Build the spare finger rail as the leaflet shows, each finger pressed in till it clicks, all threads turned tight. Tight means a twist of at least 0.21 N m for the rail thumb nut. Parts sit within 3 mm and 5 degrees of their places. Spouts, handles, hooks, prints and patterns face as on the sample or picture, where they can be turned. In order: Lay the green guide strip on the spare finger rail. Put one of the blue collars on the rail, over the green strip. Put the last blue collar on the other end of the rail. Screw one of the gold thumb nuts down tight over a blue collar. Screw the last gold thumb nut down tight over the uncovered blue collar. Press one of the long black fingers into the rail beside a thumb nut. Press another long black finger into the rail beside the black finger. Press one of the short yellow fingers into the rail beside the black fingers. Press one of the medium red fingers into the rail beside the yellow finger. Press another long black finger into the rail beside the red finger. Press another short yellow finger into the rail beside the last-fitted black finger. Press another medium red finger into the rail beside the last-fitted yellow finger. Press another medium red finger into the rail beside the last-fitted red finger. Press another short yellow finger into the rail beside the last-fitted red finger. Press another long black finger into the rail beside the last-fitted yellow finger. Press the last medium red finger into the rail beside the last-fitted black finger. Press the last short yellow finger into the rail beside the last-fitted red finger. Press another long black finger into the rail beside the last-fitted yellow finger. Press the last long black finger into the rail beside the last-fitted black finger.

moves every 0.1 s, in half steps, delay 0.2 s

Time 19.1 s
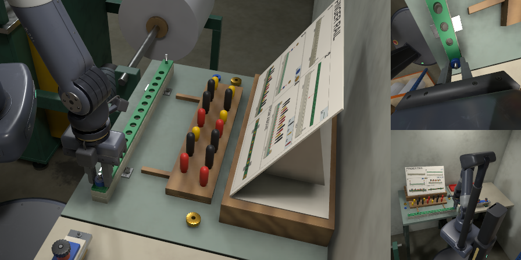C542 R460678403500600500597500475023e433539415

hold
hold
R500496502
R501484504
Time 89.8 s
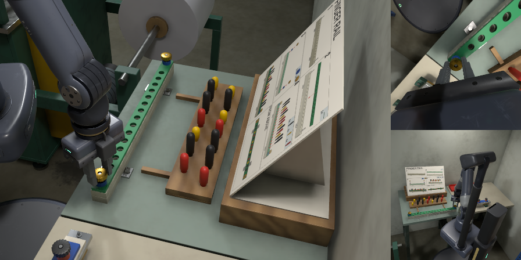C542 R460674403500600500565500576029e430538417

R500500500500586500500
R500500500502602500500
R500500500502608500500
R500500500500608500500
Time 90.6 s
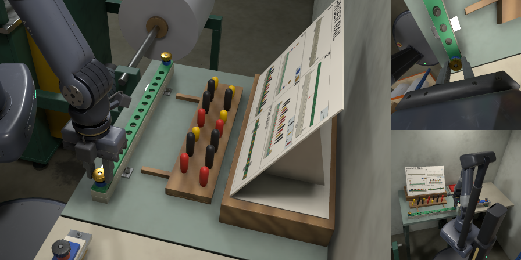C542 R460674403500600500592500460029e430538417

R498500500500610500500
R498500500500606498500
R498500500500608498500
R498500500501608498500
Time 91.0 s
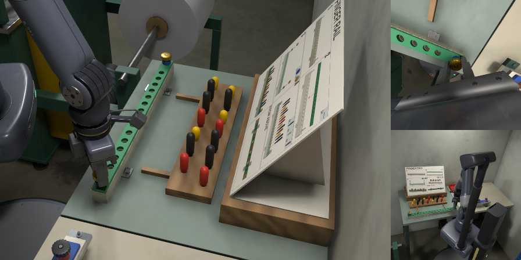C542 R461674403500600500533500406029e430538416

R496500501502610500500
R496500501500610500500
R496500501502606500500
R498500500502608500500
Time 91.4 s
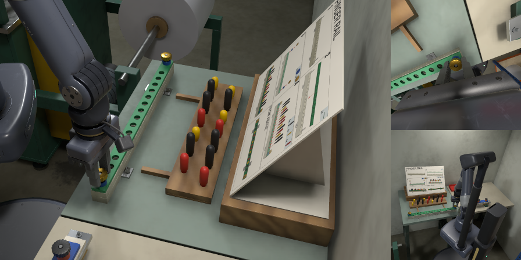C542 R461674402500600500453500412029e430538416

R499500502502610500500
R499500502501606498500
R499500502501608498500
R499500502501606498500
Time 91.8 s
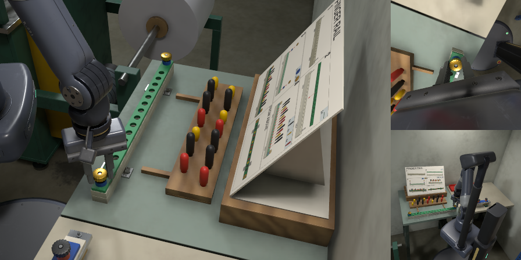C542 R460674402500600500403500474029e430538416

R499500502501610498500
R499500502501608498500
R499500502501608498500
R499500502500608498500
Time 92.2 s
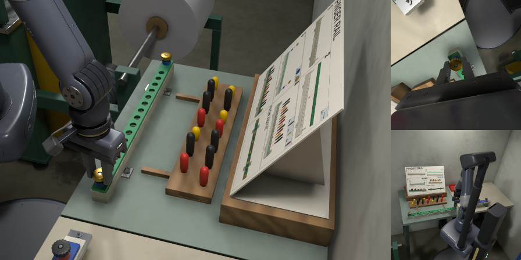C542 R460674402499600500415500553029e430538416

R500500502500608498500
R500500502500610498500
R500500502500600498500
R500500502500562498500
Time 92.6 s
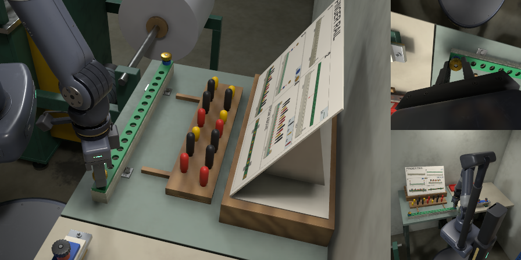C542 R460674403499600500481500598029e430538416

hold
hold
hold
R500500500500500498510
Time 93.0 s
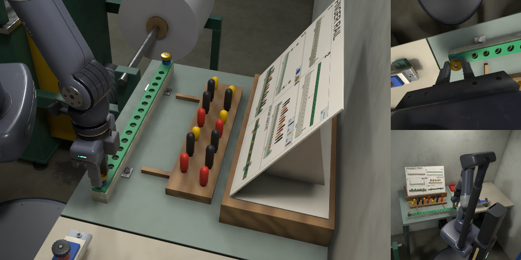C542 R460674403500600500519500598029e430538416

R500500500500500498508
hold
hold
R500498500500476500500
R500498500500432500500
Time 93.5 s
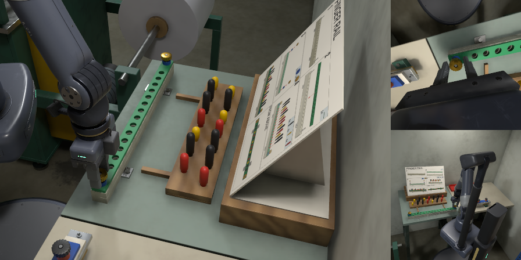C542 R460675403500600500519500598037e430538416

R500498500500404500500
R500500500498396500500
R500500500498396500500
R498500500500396500500
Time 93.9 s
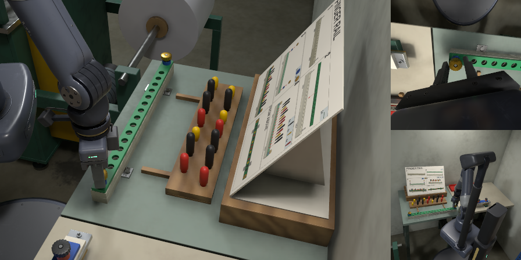C542 R460674403500600500475500597037e430538416

R498498500500394500500
R500498500498396500500
R500500500499394502500
R500500500500392502500
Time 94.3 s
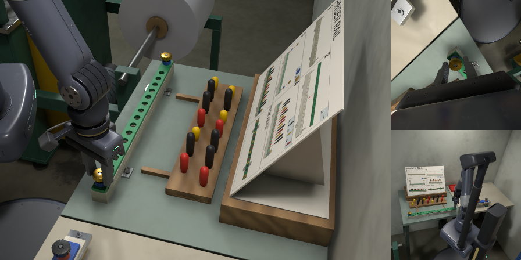C542 R460674403501600500413500550037e430538416

R498500499500394500500
R498500499500396500500
R500500500500394500500
R500500500500394500500
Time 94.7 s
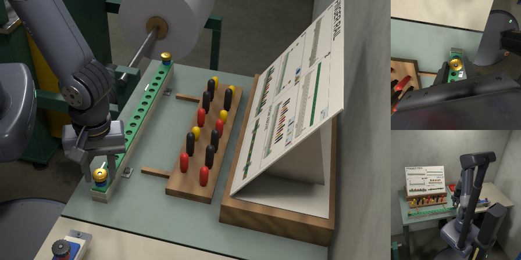C542 R460674403500600500404500473037e430538416

R498500500498394500500
R498500500498394500500
R500498500500394500500
R500498500500394500500
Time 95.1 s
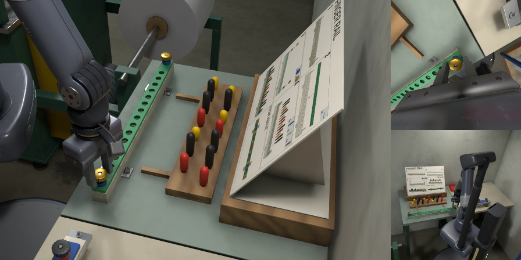C542 R460675403500600500453500412037e430538416

R500500500498394500500
R500500500498394500500
R500500500500396500500
R500500500500396500500
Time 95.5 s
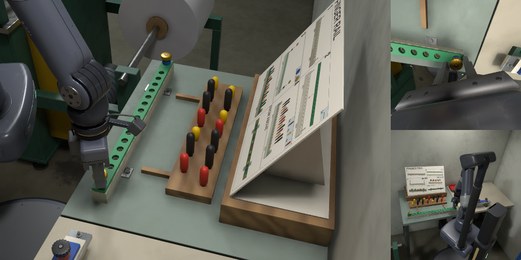C542 R460674403500600500532500405037e430538416

R498500500498394500500
R498498500498392500500
R500498500498394500500
R500498498498394500500
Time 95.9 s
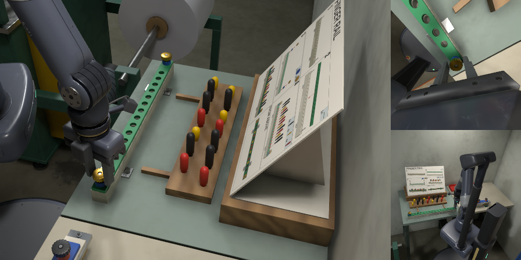C542 R460675403500600500590500457037e430538416

R500500500500418500500
R500500500500462500500
hold
hold
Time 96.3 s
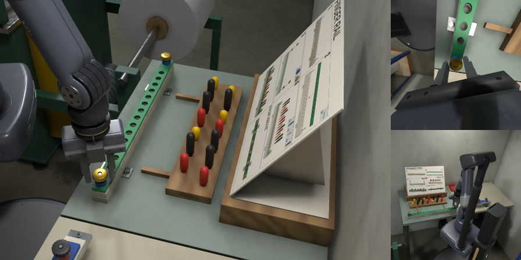C542 R460674403500600500596500529037e430538416

R498500500500500500479
hold
hold
hold
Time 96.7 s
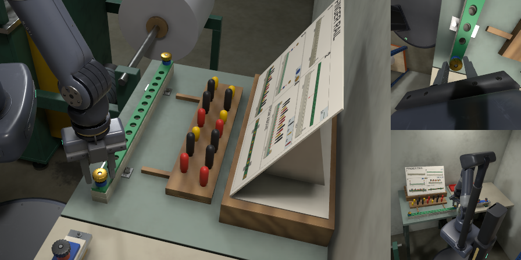C542 R460674403500600500594500533032e430538416

hold
hold
R500498500500526500500
R500500500500568500500
R500500500502596500500
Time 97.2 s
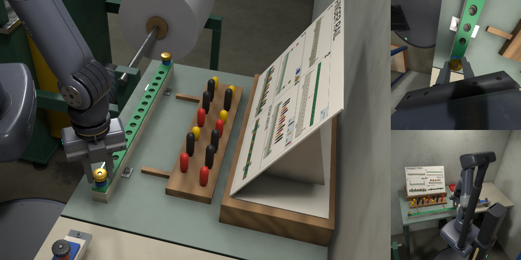C542 R460674403500600500595500531029e430538416

R498500500502602500500
R498500499502606500500
R498500499502606500500
R498500500502608500500
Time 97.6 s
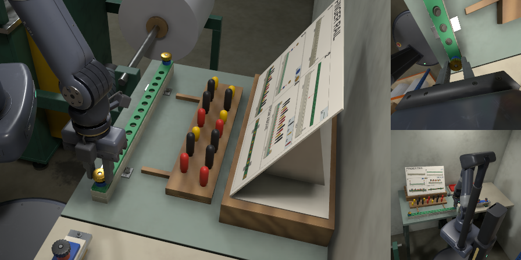C542 R460675403500600500592500462029e430538416

R498500500500606500500
R498500500500606500500
R496500501500606498500
R496500501500606498500
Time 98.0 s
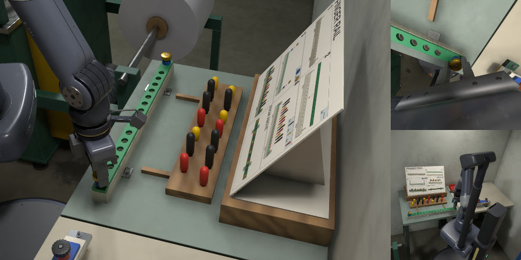C542 R461675403500600500535500407029e431538416

R496500501502606500500
R496500501502606500500
R496500501502606500500
R496500501502604500500
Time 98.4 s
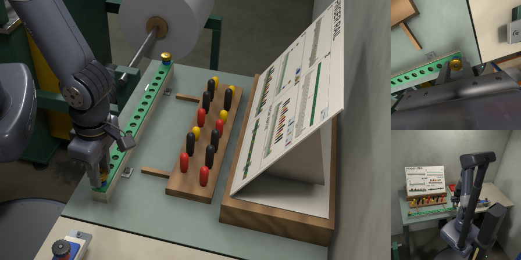C542 R461675402500600500457500410029e431538416

R497500503501604498500
R499500502501604498500
R499500502501606498500
R499500502501608498500
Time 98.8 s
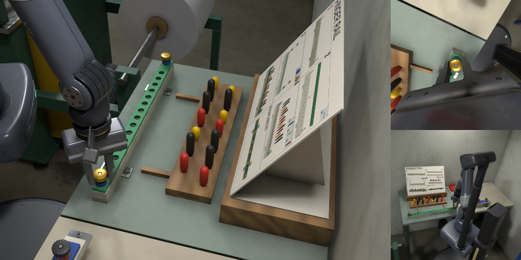C542 R460675402500600499405500468029e431538416

R499500502501606498500
R499500502501604498500
R499500502501606498500
R499500502501606498500
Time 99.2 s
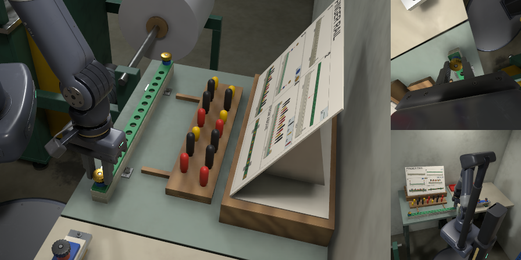C542 R460675402499600500411499546029e431538416

R500498502500606498500
R500498502500606498500
R500498502500606498500
R500498502500582498500
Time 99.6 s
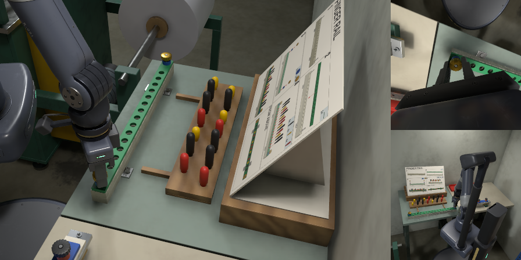C542 R460675402499600500462500593029e431538416

R500498502500540498500
hold
hold
R500498500500498498510
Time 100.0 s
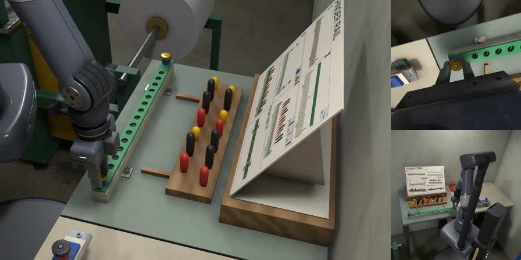C542 R460675403500600500519500598029e431538416

R500498500500498498508
hold
R500500500
R500500500500492500500
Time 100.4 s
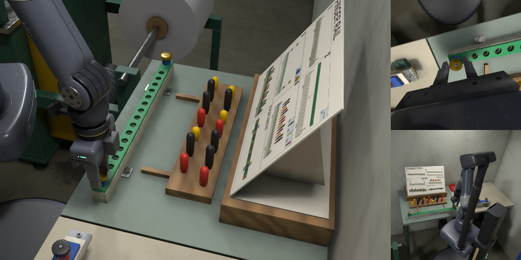C542 R460675403500600500519500598037e430538416

R500500500500456500500
R500500500498416500500
R500500500498398500500
R500498500500396500500
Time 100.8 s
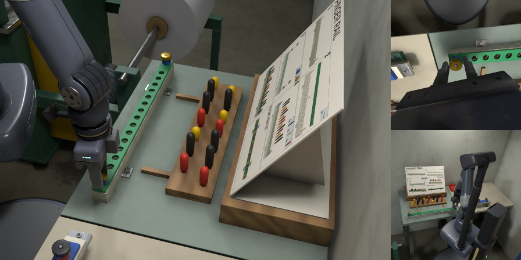C542 R460675403500600500495500600037e431538416

R498498500500396500500
R498500500500394500500
R500500500500394500500
R500498500498396500500
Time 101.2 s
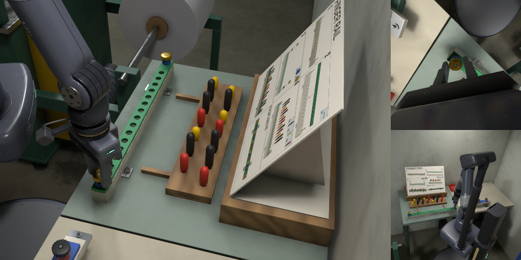C542 R460675403500600500425500566037e430538416

R500498500498394500500
R498500500500394502500
R498500499500396502500
R500500498500394500500
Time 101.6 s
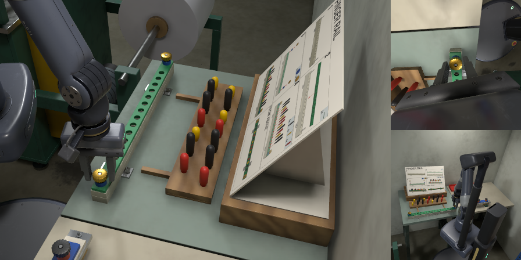C542 R460675403500600500400500492037e430538416

R500500500500396500500
R500500500498394500500
R500500500498394500500
R498500500500392500500
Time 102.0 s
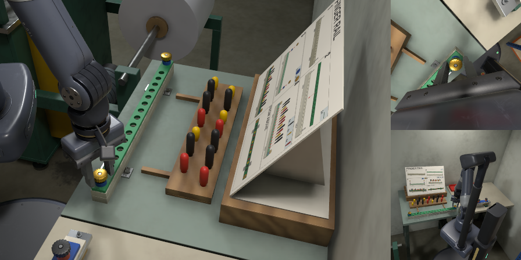C542 R460675403500600500436500423037e431538416

R498498500500394500500
R500498500498396500500
R500500500498394500500
R500500500500392500500
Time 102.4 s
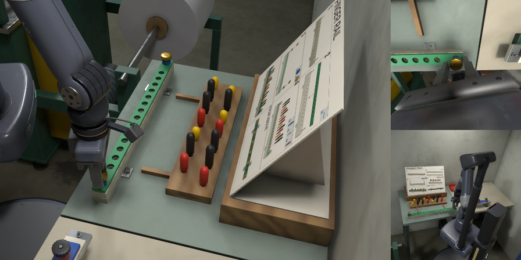C542 R460675403500600500511500401037e430538416

R500500500500396502500
R500500500498396500500
R498500500498394500500
R498498500500394500500
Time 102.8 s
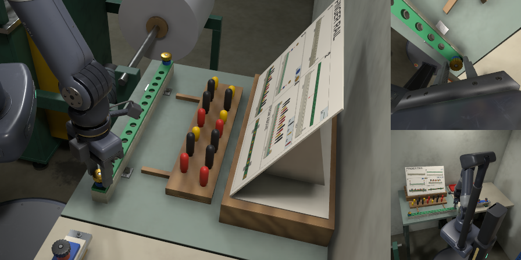C542 R460675403500600500573500432037e431538416

R500498500500394500500
R500498498500404500500
R500500500500440500500
R500500500500478500500
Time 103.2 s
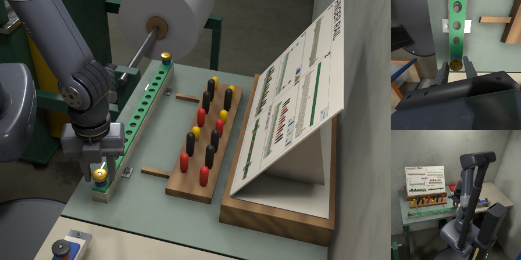C542 R460675403500600500599500515037e431538416

hold
R498498500500500500479
hold
R500500500
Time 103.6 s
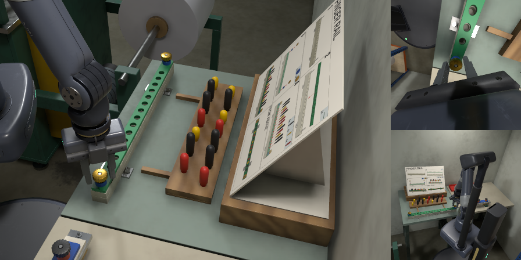C542 R460675403500600500594500533037e431538416

hold
R500500500500508500500
R500500500500546500500
R500502498500588500500
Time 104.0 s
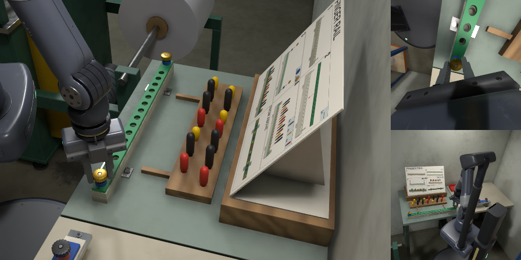C542 R460675403500600500595500532029e430538416

R500502498500606500500
R498502499500608500500
R498502499500608500500
R498502499500608500500
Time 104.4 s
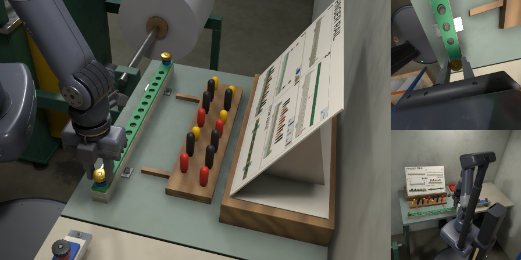C542 R460675403500600500595500469029e431538416

R498502499501608498500
R498502499501610498500
R496502501500608500500
R496502501500608500500
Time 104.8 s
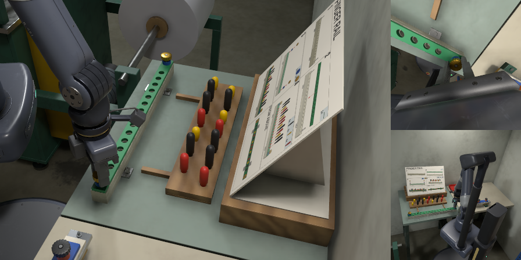C542 R461675403500600500542500409029e431538416

R496502501500606500500
R496502501502608500500
R496502501502610500500
R496502501502608500500
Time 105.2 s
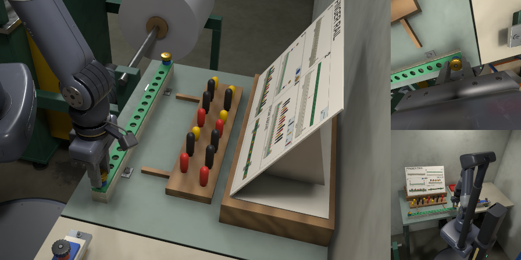C542 R461675402500600500462500408029e431538416

R497502503502610500500
R497502503501610498500
R499500502501610498500
R499500502501608498500
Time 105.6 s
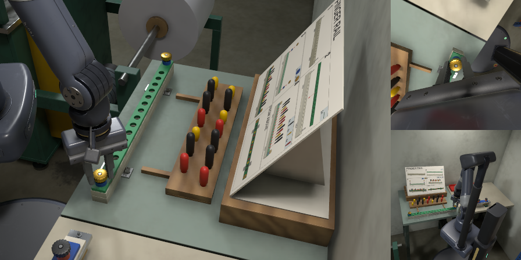C542 R460675402500600499406499466029e431538416

R499500502501606498500
R499500502501606498500
R499500502501608498500
R500500502501602498500
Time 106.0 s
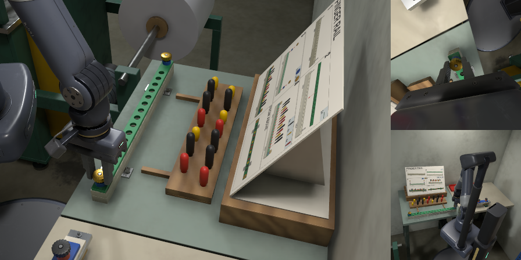C542 R460675402499600500411500545029e431538416

R498500500500564500500
R498500500
hold
hold
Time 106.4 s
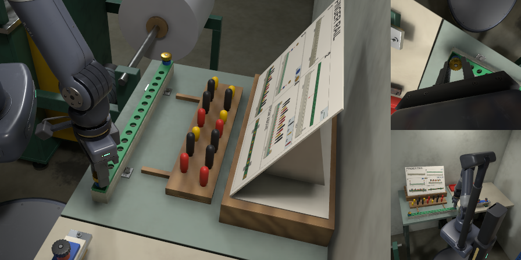C542 R460675403500600500449500586028e431538416

R498500500500504500512
hold
hold
R500500500
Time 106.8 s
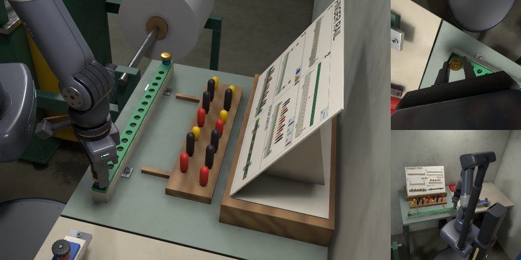C542 R460675403500600500450500587037e431538416

R500492500500498498500
R500480500500494498500
R509466504500486500500
R525456509500476502500
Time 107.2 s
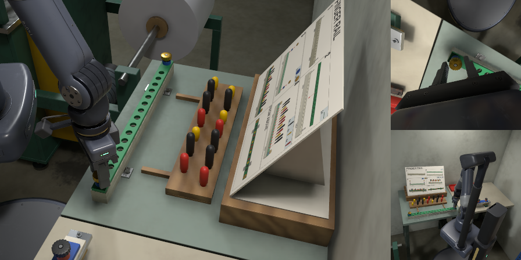C542 R460674403500600500450500586040e430538416

R547462518500470500494
R571478524500468500500
R587490529500468500500
R589494530500468500500
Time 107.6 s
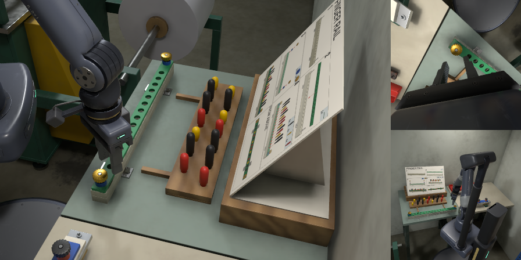C542 R468666405500600500435500576034e426535421

R589496530500466500500
R591496530500466500500
R587494531500468500500
R587494531502468500500
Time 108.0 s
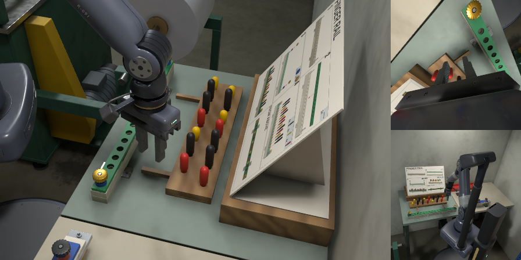C542 R488665411500600499418500557034e436539424

R585494529501468498500
R584494527500468498500
R567500523500476500500
R540510513500486500500
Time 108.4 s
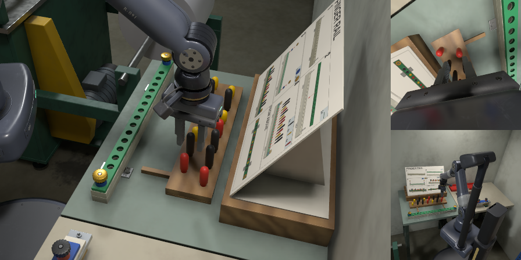C542 R508664418500600500406500534034e446546427

R518510506500492498500
hold
hold
hold
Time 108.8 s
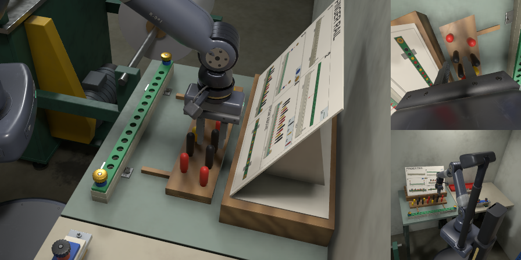C542 R517665420500600499403500524034e452552428

hold
hold
R498498499
hold
R498498499
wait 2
R498508500
R498520500
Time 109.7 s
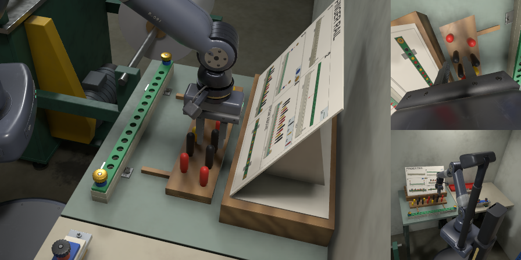C542 R516665420500600499403500525034e452551428

R498532500
R498538500
R500536500
R500524500
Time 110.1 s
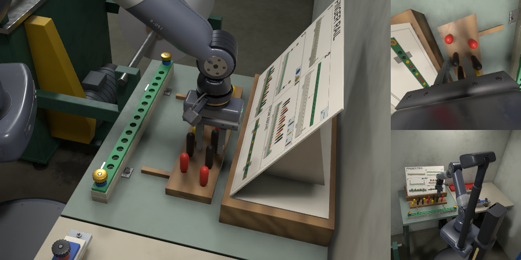C542 R516670420500600499403500525034e454553428

R498510499
R498502499
hold
R498498500500500500475
